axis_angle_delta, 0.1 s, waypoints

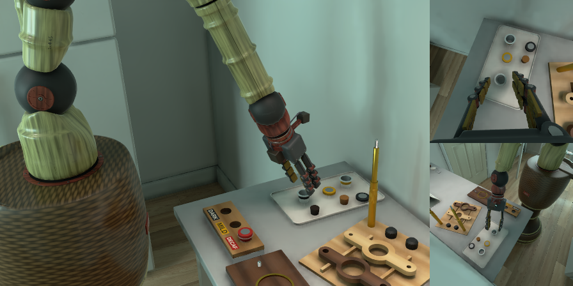R 605 93 837, 34 27 -90, 61 -80 -1, 56. Camera 366 -1098 1584, 2 89 -46, 100 -6 -8

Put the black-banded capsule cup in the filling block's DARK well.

position: 0.0 0.0 -0.4; rotation: 0.37 -0.92 -0.17 0.2
